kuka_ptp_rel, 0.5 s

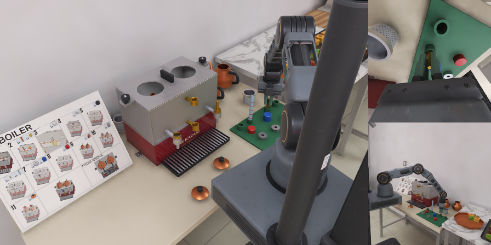R joints 39 65 74 -1 42 13, 484 -348 795, 0 0 -100, -78 -62 1, 9. Torso joints 544. Base. Camera -268 540 1604, 66 -40 -63, -55 -83 -5

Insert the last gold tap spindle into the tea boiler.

PTP_REL {A1 0.00, A2 -2.42, A3 1.24, A4 0.01, A5 1.16, A6 -0.02}
GRIP(0.0)
